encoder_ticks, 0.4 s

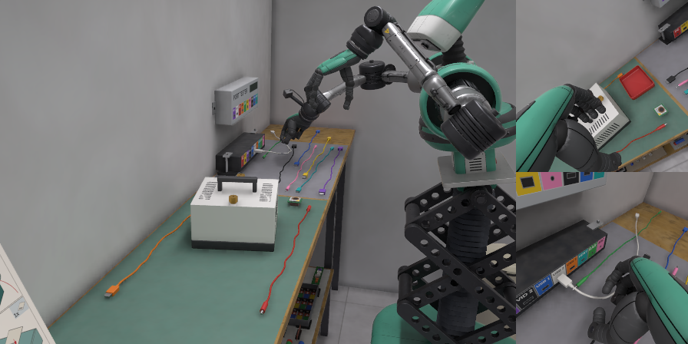R joints 99 38 -99 105 -137 94 -32, 596 -151 71, 43 17 -89, 36 -93 0, 11, tips 17 29 107, 17 65 108, 7 43 74, -10 40 66, -21 40 59. L joints -30 84 85 131 94 -96 36, 373 332 307, 0 0 -100, -100 0 0, 61, tips 15 -9 125, 21 -85 126, 4 -85 125, -12 -86 122, -27 -87 110. Torso joints 192. Base. Camera 218 1621 538, 24 -92 -30, -97 -26 1
3175,2482,922,3246,488,3113,1681,11,17,29,107,17,65,108,7,43,74,-10,40,66,-21,40,59,1703,3008,3020,3543,3117,955,2458,61,15,-9,125,21,-85,126,4,-85,125,-12,-86,122,-27,-87,110,192,0,0,2048

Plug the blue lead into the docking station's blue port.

3187,2597,900,3364,444,2973,1550,11,18,28,107,17,65,107,7,43,73,-10,40,66,-21,40,59,1703,3008,3020,3543,3117,954,2458,61,15,-9,125,21,-84,126,4,-84,125,-12,-86,122,-27,-87,109,192,0,0,2048
